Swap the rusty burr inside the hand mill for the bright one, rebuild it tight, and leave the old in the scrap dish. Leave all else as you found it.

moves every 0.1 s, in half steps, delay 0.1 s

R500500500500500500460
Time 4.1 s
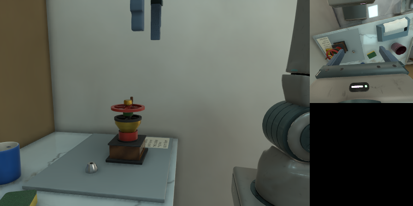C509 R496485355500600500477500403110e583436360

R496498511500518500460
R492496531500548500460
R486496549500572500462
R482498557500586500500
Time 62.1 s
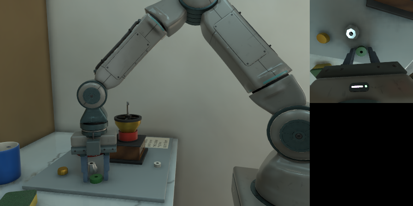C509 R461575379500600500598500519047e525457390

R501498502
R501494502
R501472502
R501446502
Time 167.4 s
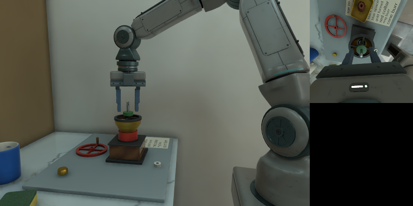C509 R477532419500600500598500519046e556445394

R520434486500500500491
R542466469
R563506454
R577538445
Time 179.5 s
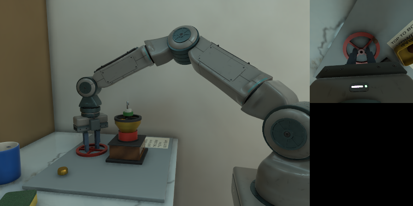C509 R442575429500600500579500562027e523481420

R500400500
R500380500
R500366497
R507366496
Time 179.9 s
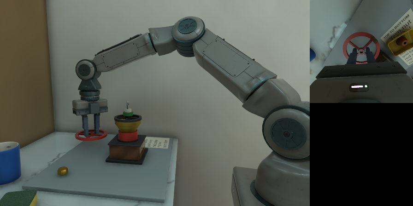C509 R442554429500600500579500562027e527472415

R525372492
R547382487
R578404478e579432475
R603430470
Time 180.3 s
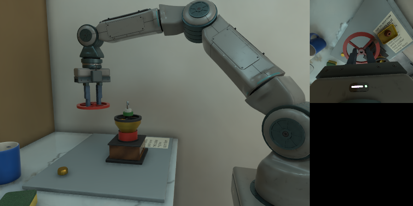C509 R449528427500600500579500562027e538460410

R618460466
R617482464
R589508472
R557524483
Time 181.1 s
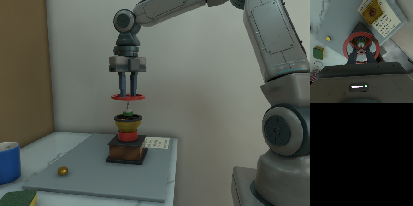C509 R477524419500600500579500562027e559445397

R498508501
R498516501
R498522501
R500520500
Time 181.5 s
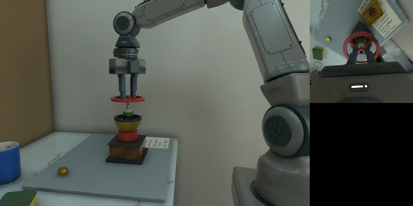C509 R477527419500600500579499562027e559445398

R500514500
hold
hold
hold
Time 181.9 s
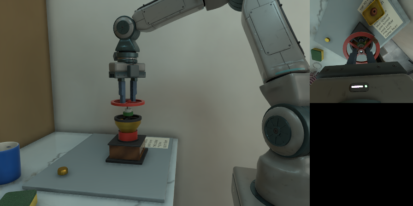C509 R477529419500600500579500562027e559446399

R500510500
R500522500
R500526500
R500518500
R500510500
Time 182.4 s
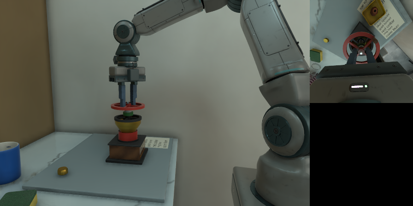C509 R477533419500600500579499562027e558447400

hold
R500502500498500501500
hold
hold
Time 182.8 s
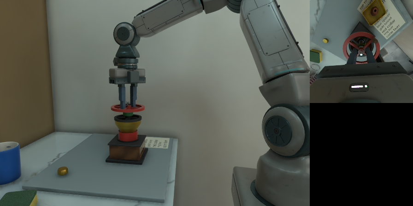C509 R477534419500600500579500562027e558447400

R500504500500500500513
hold
R500502500
hold
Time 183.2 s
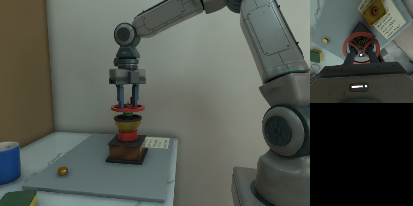C509 R477534419500600500579500562040e558447400

R500494500
R500472500
R500444500
R502414499
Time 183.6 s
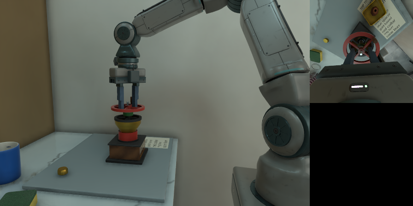C509 R477532419500600500579500562040e558446399

R497398497
R483414486500502500500
R460446468500504500500
R429476447500508500500
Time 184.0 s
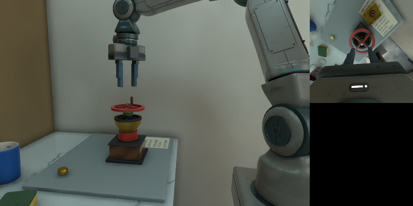C509 R474512417499600500579500561040e558444395

R408494431499512498500
R399502423499512498500
R397504422500512500500
R400510422501512502500
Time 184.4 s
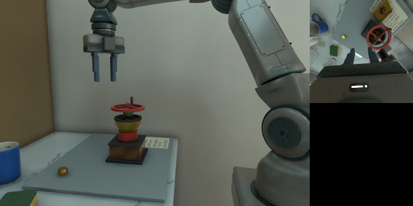C509 R456511403500600500584500555040e541451397

R404524424501512502500
R417556436500510500500
R439588452500508500500
R467612476e462536514
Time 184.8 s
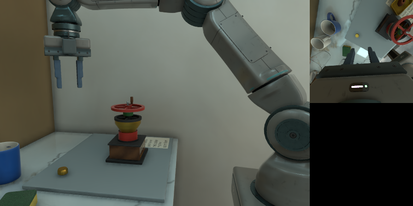C509 R439516389500600500587500549040e527458395

R488622492
R498628501
R501628502
R500626500
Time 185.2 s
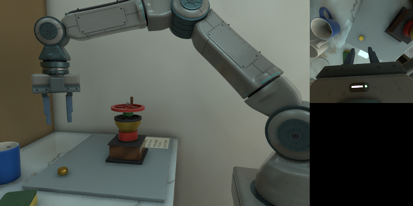C509 R434544386500600500588500547040e519467399

R500620500
R501596502
R500566500
R500532500
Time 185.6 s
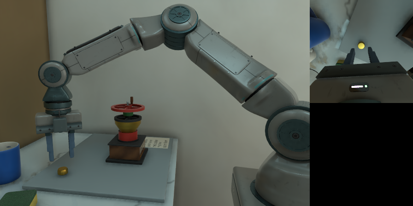C509 R435567386500600500588500547040e514473401

R500512500
hold
hold
R500516503
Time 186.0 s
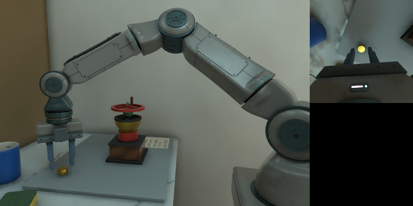C509 R435570386500600500588500547040e513474401

R497530505
R497530503
R498518501
hold
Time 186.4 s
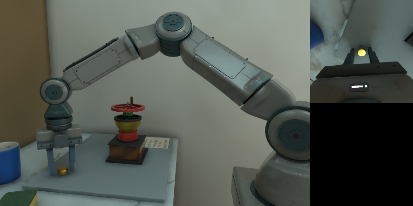C509 R434575387500600500588500547040e512476402

hold
R500500500500500500460
hold
hold
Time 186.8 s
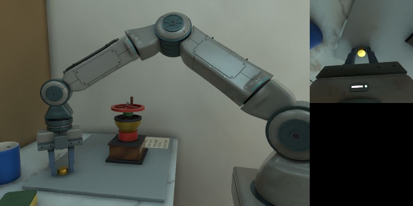C509 R434575387500600500588500547027e511477402

hold
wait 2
R500472500
R501440502
R507404505500498500500
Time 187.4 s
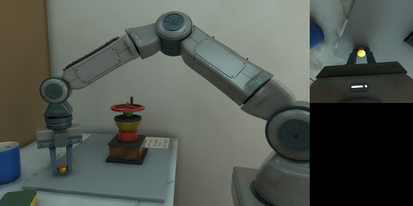C509 R434569387500600500588500547027e513474402

R512384508500494500500e540456498
R519374516500492500500
R529376522500488500500
R543382532500482500500
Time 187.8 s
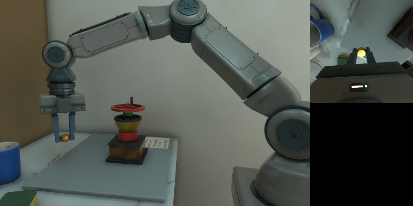C509 R438545390500600500585500552027e523464401

R555390540499476498500
R571406553499472498500
R581422562500466500500
R592440569500462500500
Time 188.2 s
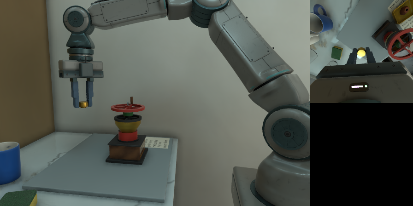C509 R452525401499600500573500568027e539454401

R595454572500460500500
R596472573500458497500e587474507
R591488570500460497500
R567510551500472500500
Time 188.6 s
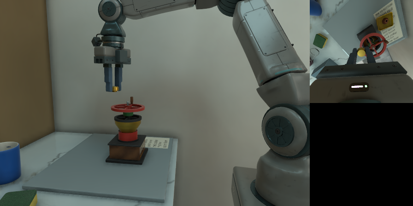C509 R471518416500600500551500586027e558448402

R537524529500484500500
R513520510
hold
R501500502500500500500
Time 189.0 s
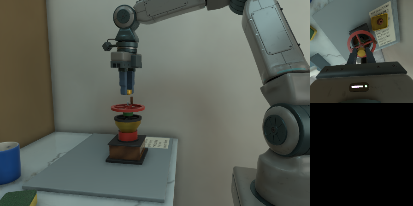C509 R476522419500600500544500590027e561447403

R500500500
R500504500
R500518500
R500532500
R498532501
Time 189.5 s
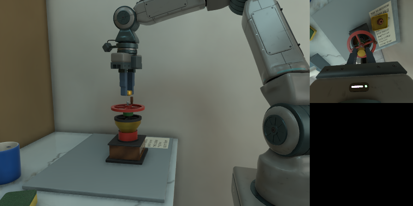C509 R476524419500600500544500590027e561448404

R500522500
R500514500
R500512500
R500508500
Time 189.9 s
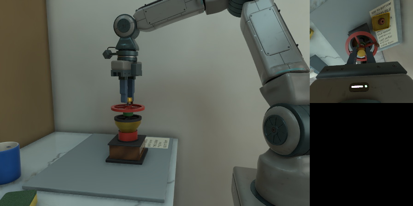C509 R476529419500600500544501590027e560448405

hold
hold
R500502503500534500500
R500502503500570500500
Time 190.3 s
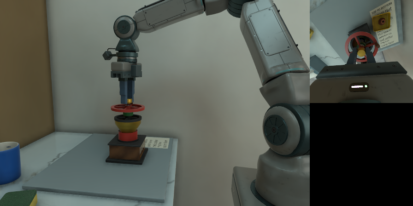C509 R476529419500600499551501586027e560448404

R498502501502600499500
R498502501500616500500
R498502501500622500500
R497502500500624500500
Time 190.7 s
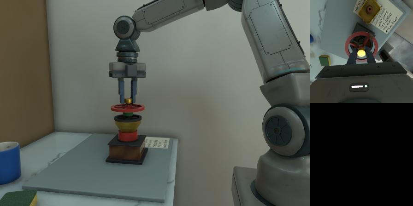C509 R476529419500600500597500525027e558445397

R497502500500626500500
R497502500500626500500
R496502501500626500500e491498484
R494502500500624500500
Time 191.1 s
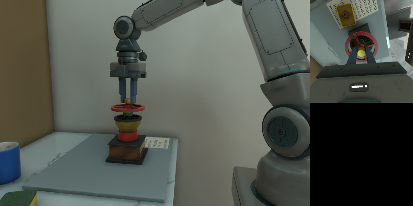C509 R477529419500600500580500440027e556444392

R493502501500624500500
R493502501500626500500
R494502502501626502500
R494504502500626503500
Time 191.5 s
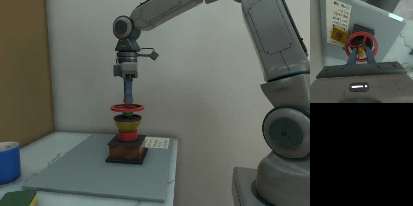C509 R477529419501600500515500401027e554443389

R493502504500626503500
R493502504501626502500
R494502505501626502500
R494502505500626503500
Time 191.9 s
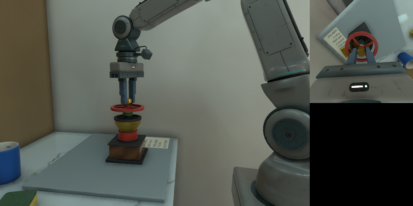C509 R477529419501600500424501434027e552443384

R495502507501624502500e496500495
R494502508501624502500
R494502508501626502500
R495502507501626502500
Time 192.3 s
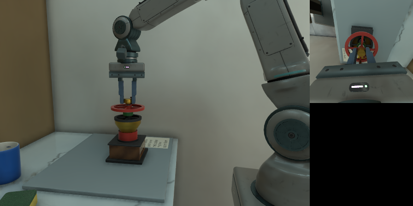C509 R476529419501600499402501517027e551443383

R496502508501626502500
R496502508501626502500
R498502507501626502500
R498502507501626502500
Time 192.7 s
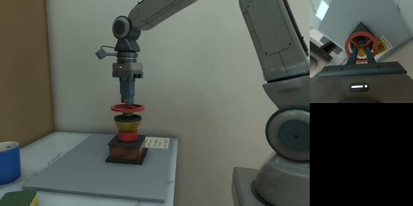C509 R476529419500600499452501588027e549442380

R500502506500626500500
R500502506500618500500
R500502506502586499500
R501502504502550499500
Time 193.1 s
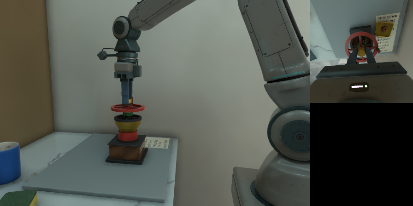C509 R476529419500600500528500596027e548442378

R500502503500530500500e492500488
R500504503500526500500e478500468
R500504503502526499500e467504452
R500504503502526499500e463508447
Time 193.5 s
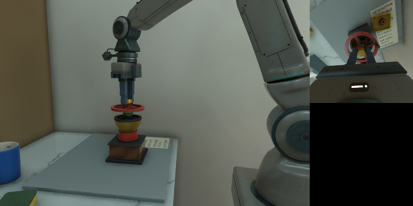C509 R476529419500600499547500588027e544442373

R500502503500522500500e467510452
hold
R500502503503504500500
hold
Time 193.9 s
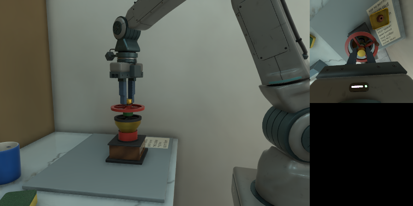C509 R476529420500600499556501583027e540444367

hold
R498502501500500500513
hold
hold
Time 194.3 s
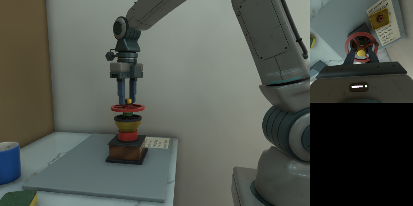C509 R476530420500600499556501583040e540444367

hold
R500500500502490499500
R501500502500460500500
R500500500500426500500
